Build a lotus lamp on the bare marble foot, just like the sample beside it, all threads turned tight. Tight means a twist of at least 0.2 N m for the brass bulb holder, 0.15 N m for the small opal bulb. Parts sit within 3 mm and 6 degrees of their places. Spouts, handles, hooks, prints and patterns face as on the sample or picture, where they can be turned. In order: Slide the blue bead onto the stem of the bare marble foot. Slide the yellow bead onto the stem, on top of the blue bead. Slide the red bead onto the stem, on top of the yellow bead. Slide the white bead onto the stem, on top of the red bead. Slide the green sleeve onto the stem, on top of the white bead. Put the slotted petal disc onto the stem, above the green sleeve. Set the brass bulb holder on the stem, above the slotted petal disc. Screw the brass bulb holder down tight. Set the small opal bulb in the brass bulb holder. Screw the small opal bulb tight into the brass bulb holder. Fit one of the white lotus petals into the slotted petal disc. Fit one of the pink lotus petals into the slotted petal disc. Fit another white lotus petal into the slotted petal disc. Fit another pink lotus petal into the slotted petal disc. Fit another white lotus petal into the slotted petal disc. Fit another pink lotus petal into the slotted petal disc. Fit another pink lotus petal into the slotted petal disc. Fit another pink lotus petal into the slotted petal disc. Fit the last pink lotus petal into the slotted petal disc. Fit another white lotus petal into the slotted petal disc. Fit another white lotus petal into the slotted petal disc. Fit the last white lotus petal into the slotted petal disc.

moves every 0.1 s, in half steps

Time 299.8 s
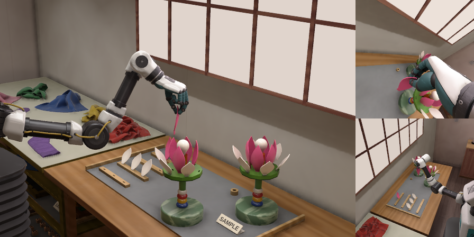C519 R502640685516599499598484490000t515537625i524552625m506550626r490541561l478540555e425661677

R513440391503526494500
R513442393503526492500
R515440393504526488500
R517442393504526485500
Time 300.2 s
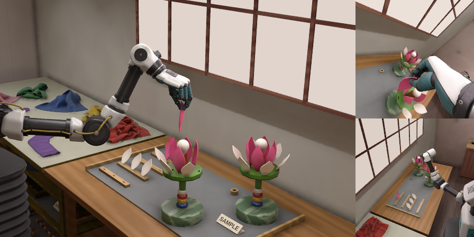C519 R506629664521598498594479472000t515537625i524552625m506550626r490541561l478540555e429653668

R519448392505528483500
R522460390503528482500
R523490396502530488500
R523522408501530496500
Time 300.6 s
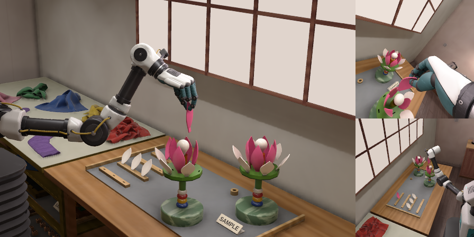C519 R511624643529596496584472454000t515537625i524552625m506550626r490541561l478540555e430650657

R522560428501530506500
R518586450502526514500
R510594473503522519500
R504588488503518519500
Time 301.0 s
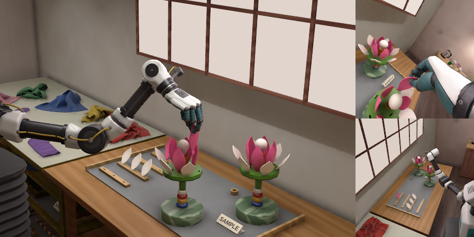C519 R514641634519598493577481440000t515537625i524552625m506550626r490541561l478540555e429654651

R498570498502512514500
R496552499502508512500
R494534499501506508500
R494522501501504506500
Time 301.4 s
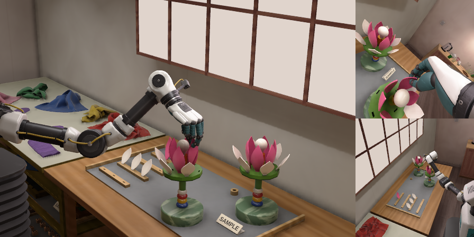C519 R514652633511599493575487435000t515537625i524552625m506550626r490541561l478540555e428658650

R496512501
R496506501
hold
hold
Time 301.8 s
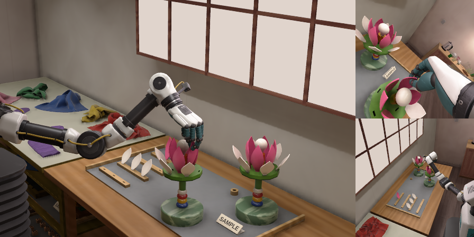C519 R514653634510599493575488435000t515537625i524552625m506550626r490541561l478540555e428659649

hold
R498498500496502501500
R498502500494502501500
R498506502494500501500t500506498i499497499
R496508499
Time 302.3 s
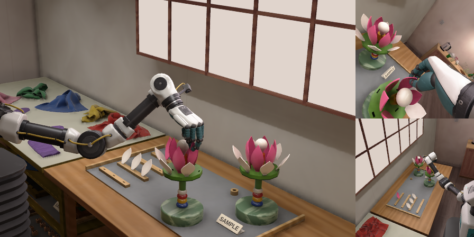C519 R514654634509599491575487435000t515537625i524552625m506550626r490541561l478540555e428660650

R496508499
R494510501
R493514503
R493516503
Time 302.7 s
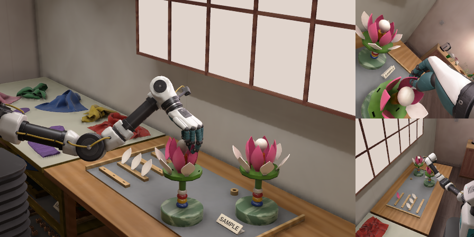C519 R514657634510599490575486435000t515538624i524552625m506551626r490541561l478540555e427662649

R496514501
R498512502
hold
hold
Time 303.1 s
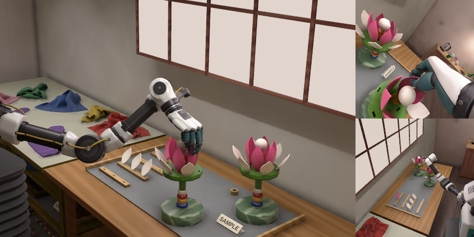C519 R513658634510599490575486435000t515539624i524552625m506551626r490541561l478540555e427663648

hold
R497508504t500506498i499496498m500496498
Rt501512496i498493497m500493497r500501499
R497510504t502518493i497490496m499490495r500501498l500500499
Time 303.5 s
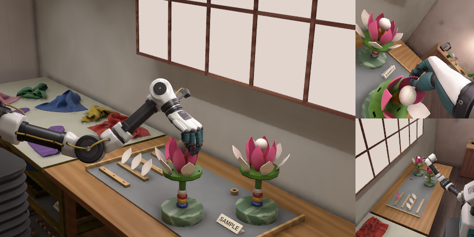C519 R514658634510599490575486435000t515539624i524552625m507551626r490541560l478540555e427663648

R497510504t502519493i497489496m499489495r500500497l500501498
R497512504r499501497
R497512504t502518493l500501498
Rr500501498l500501498
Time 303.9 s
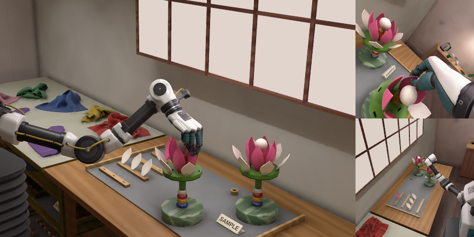C519 R514659634510599490575486435000t515540624i523552626m507551626r490542557l478542552e427663647

hold
hold
R498504502t501509497i499494498m499494498
R496498501500500500500t500501500i500499500m500499500r499500501l500500501
R496496499t500498500i500502500m500502500
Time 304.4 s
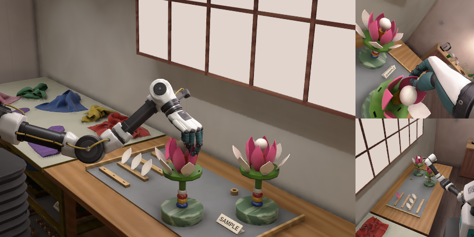C519 R514658634510599490575486435000t515539624i524552626m508551627r490542557l478542552e427663648

R496494499t500496500i500505500m500504499
R494486499t500489500i500511499m501516500r500500502l501499502
R492474499t500485500i500515499m501518499l500499503
R488450496500498500500t500488500i500510499m499511499r501497504l501497504
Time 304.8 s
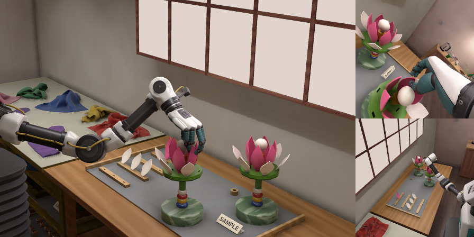C519 R513656633510599490575486435021t515530624i524564625m508567626r490542559l478541554e427662648

R488432502498492502500t500490500i500504500m498502499r500498504l500499503
R485434530494482501500t500497500r500498504
R488454565491472503500t500503500r500499503l500500502
R487476595491468505500r500500502
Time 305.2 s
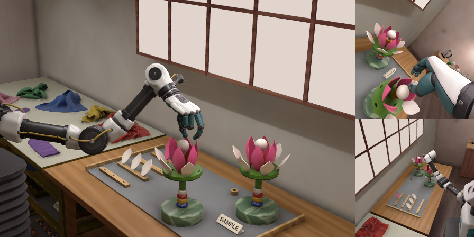C519 R511645641510599487583485446026t515525624i524566625m506566625r490539564l478540557e429657654

R486492611491468505500r500500502
R483510619491468507500l501500501
R481522617489470506500r500501502l501500501
R482532615489472508500
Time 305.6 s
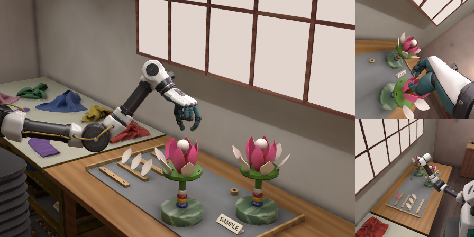C519 R509648664509598482593485466024t515527624i524566625m506566625r490540566l479540559e428660667

R480536612489472506500l500499501
R480538614491472507500
R478538612491472505500
R476538614491472505500
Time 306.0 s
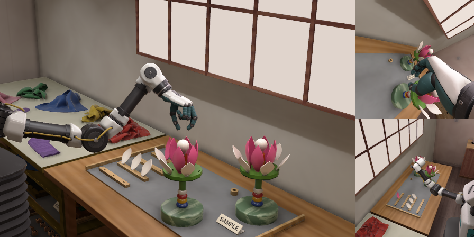C519 R506656686508597477598488485024t515527624i524566625m506566625r490540566l478539560e423665680

R476538612491472503500
R476538612493472503500
R476540610493470503500
R474540609493470503500
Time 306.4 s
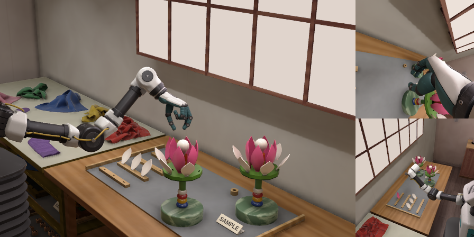C519 R502665708511596474599490505024t515527624i524566625m506566625r490540566l478539560e417670691

R474540609491470503500
R473540609492472501500
R473540609494470501500
R473540609494470501500
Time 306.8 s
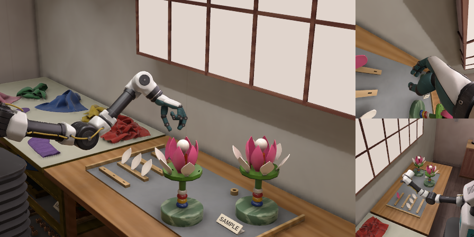C519 R497673729515595471596492525024t515527624i524566625m506566625r490540566l478539560e410672702

R473540609494468501500
R471542609494468501500
R471544609494466499500
R471542603492466499500
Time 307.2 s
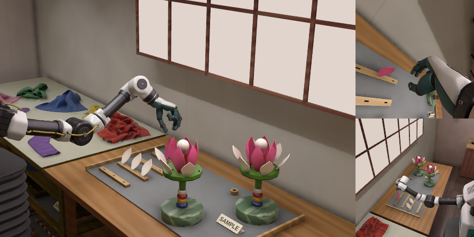C519 R492682751521593471589494546024t515527624i524566625m506566625r490540566l478539560e403671710

R473542595492466499500
R478536573492472499500
R486528548494478499500
R494514523496488499500
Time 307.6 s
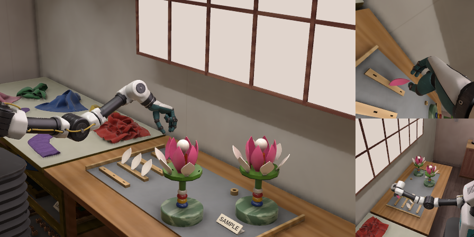C519 R490689764527591470579497561024t515527624i524566625m506566625r490540566l478539560e399669716

hold
hold
hold
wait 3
R496496497
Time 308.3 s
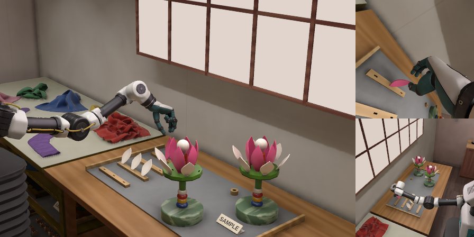C519 R490690764527591470578497562024t515527624i524566625m506566625r490540566l478539560e399668716

hold
hold
hold
R501508496t500503500i500496500m500496500
R504520490
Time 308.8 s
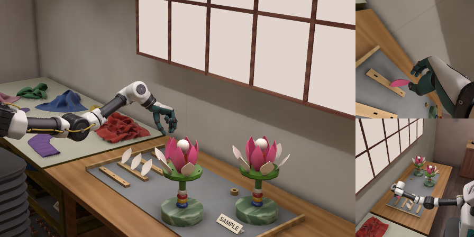C519 R490691764527591470579497562021t515529624i524564625m506564625r490540566l478539560e399669716

R506534487t500503500i500496500m500496500
R508538485t500503500i500496500m500496500
R508536485i500496500m500496500
R506530487t499503500i500496500m500495500
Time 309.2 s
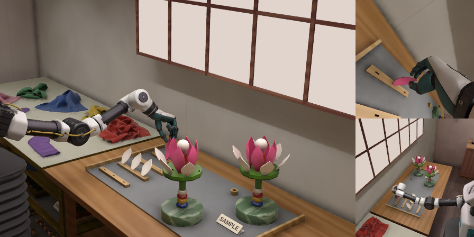C519 R492699761527591470579497562012t516532624i524559625m506559625r490540566l478539560e399673713

R503514492t499503500i500495500m500495500
Rt500503500i500495500m500495500
R496496499t500503500i500495500m500495500
Rt500503500i500495500m500495500
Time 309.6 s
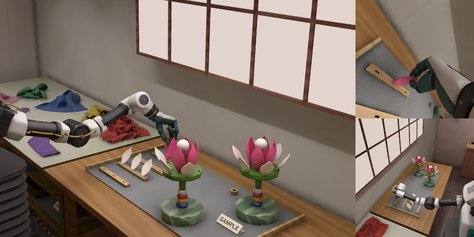C519 R493700760527591470579497562003t515535624i524554625m506553625r490540566l478539560e400674712

Rt500503500i500496500
Rt500503501
Rt500501500
Rt500503499i499498499m500498499r500500498l501500498
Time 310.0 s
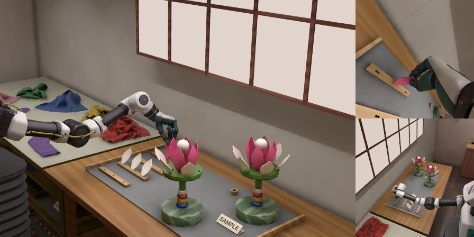C519 R492700760527591470578497562000t515537625i524551626m506552626r490540566l478539560e400674712

Rr500500497
Rt501505499i499496499m500496499l501500497
Rr500500497
Rl500501498
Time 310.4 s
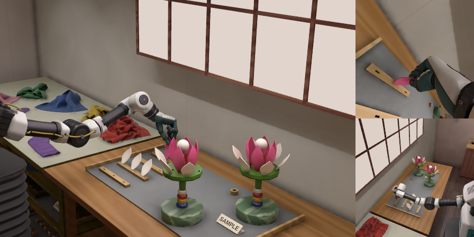C519 R492700760527591470578497562000t515537625i524550626m507550626r490540563l479539556e400674712

Rr500501498
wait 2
R498482500
R498468500
R500458502
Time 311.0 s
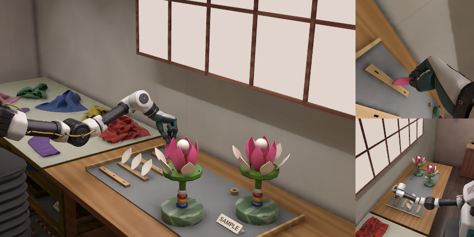C519 R493698761527591470578497562000t515536625i524550626m507550626r490541561l479540556e400673713

R498460502
R498472500500498500500t500506498i500498499r500500499l500500499
R496484499
hold
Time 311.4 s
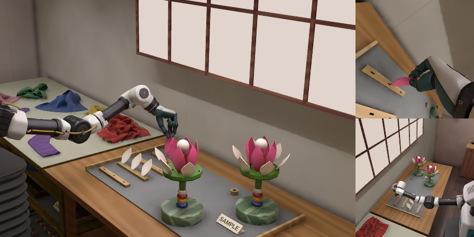C519 R493693761527591470578497563000t515537625i524550626m507550626r490541561l478540555e401670713

hold
hold
R496494489500494502500
R496494477499488506500
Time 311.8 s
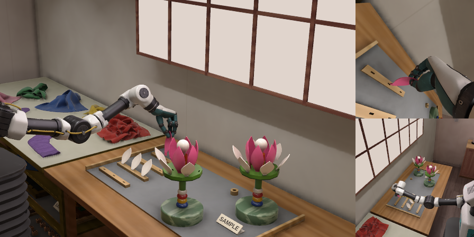C519 R493693760527592470577498564000t515537624i525550625m507550626r490541561l478540555e401671713

R495494455498474510500
R492494438498462514500
R490494423498452514500
R487494417498446514500
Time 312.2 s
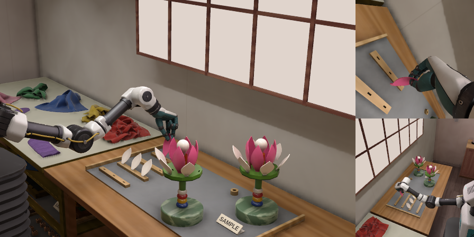C519 R492693750526593475561504579000t515537624i525550625m507550626r490541561l478540555e405678704

R485494415498444514500
R483496414500444514500
R483498416500444512500
R481500416500444512500
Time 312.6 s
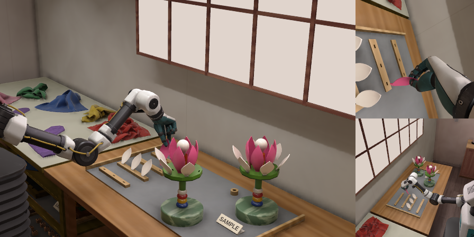C519 R489693734526595484527508596000t515537624i525550625m507550626r490541561l478540555e412684687

R477502417500446512500
R472504421502448512500
R467508426502450514500
R464510434502454514500
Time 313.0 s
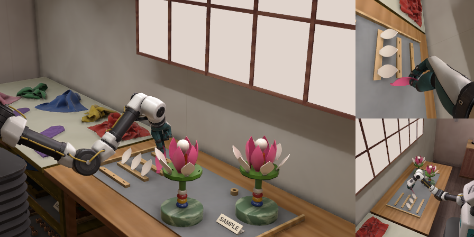C519 R484694719523597494491509599000t515537624i525550625m507550626r490541561l478540555e418684667

R466510448502464514500
R473506463502476511500
R485502481503488507500
R493498493
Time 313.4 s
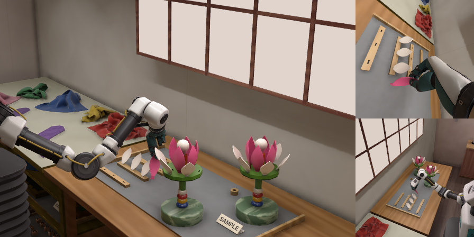C519 R479696711518598499472506596000t515537624i525550625m507550626r490541561l478540555e419683657

hold
hold
hold
hold
R496488499e500492502
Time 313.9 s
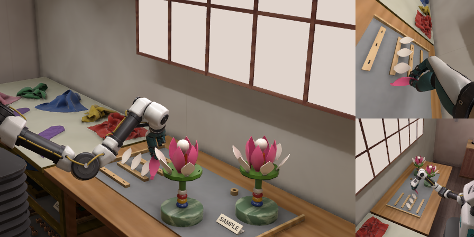C519 R479696711517599499472506596000t515537624i525550625m507550626r490541561l478540555e419683657

R496476499t501506499m499496498e499478504
R496462499e497462506
R496452499e495450507
R496442499500500498500e494444509
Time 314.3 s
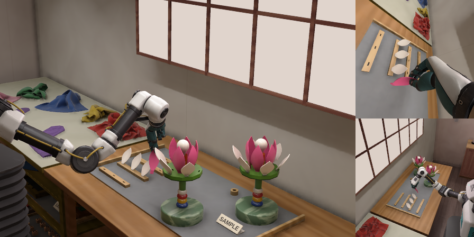C519 R479689711517599499472506596000t515537625i525550626m506550626r490541561l478540555e419677657

R498438500e496440510
R498440500e496440510
R498448502e494444509
R496452501e495446507
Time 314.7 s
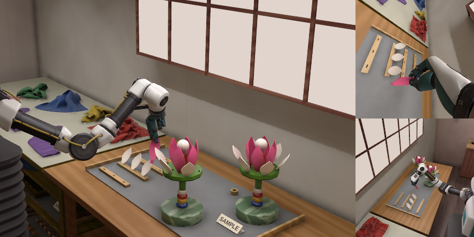C519 R479678711518598499472506596000t515537625i525551626m506550626r490541561l478540555e418666659

R496452499e495446505
R496450499e495446505
R496452499e497446506
R496452501e497448506
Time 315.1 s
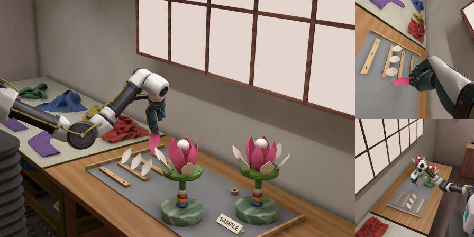C519 R479669711518598499472506596000t515537625i525551626m506550626r490541561l478540555e416656660

R498454500e497448504
R498454500e497448504
R496454499e497448504
R496452499e497446504
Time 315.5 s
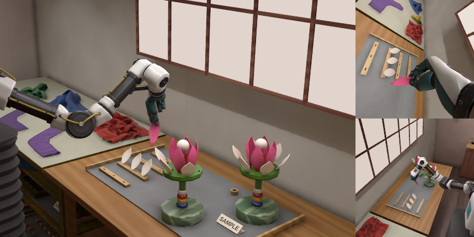C519 R479660711518598499472506596000t515537625i525551626m506550626r490541561l478540555e416646661

R496452499e497446504
R496454499500500500500e497446504
R496462501e498450502
R496472501e498462502
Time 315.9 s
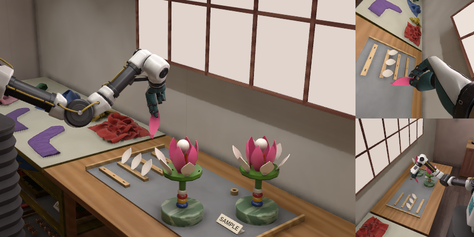C519 R479652711517598499472506596000t515537625i525551626m506550626r490541561l478540555e415636661

R496484499
hold
hold
hold
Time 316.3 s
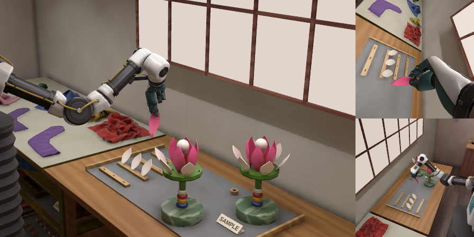C519 R479652711517598499472506596000t515537625i525551626m506550626r490541561l478540555e414634661

hold
hold
hold
B499497501
B498493503
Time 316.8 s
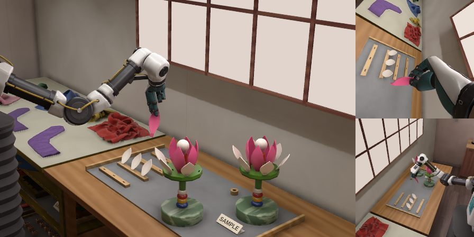C519 R479651711517598499472506596000t515537625i525551626m506550626r490541561l478540555e415634660

B497488505
B496484506
B494480507
B493476509
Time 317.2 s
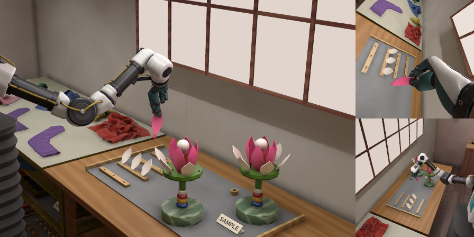C519 R482651708517598500470506595000t515537625i525551626m506550626r490541561l478540555e419634656

R496494501 B493472511
B492469512
B491466513
B490464514
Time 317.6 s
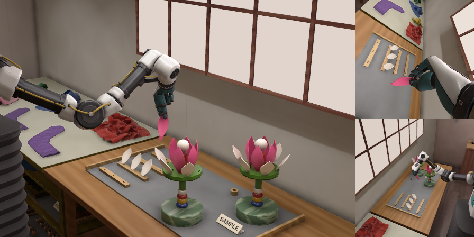C519 R488651703517598500467506594000t515537625i525551626m506550626r490541561l478540555e427634649

B489461515
B489459515
B488457516
B488456517
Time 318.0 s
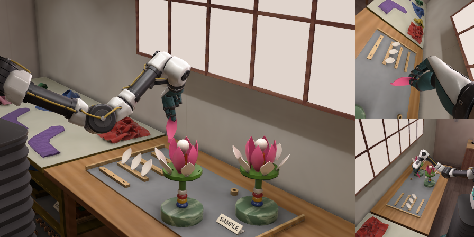C519 R497651696517598501462506592000t515537625i525551626m506550626r490541561l478540555e437634639

B488454518
B488453518
B487453518
B487453518
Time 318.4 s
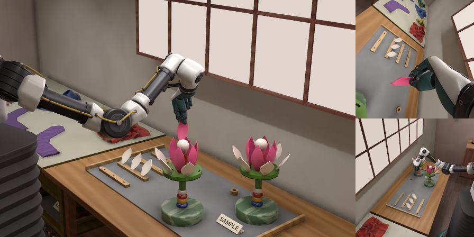C519 R507651689517598502457506590000t515537625i525551626m506550626r490541561l478540555e450634629

B488454517
B488455517
B489457516
B489459516
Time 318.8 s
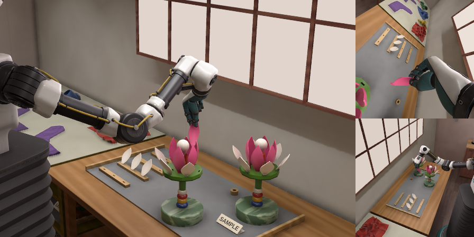C519 R517651682517598503453506588000t515537625i525551626m506550626r490541561l478540555e463634620

B490461515
B490463514
B491466513
B491469512
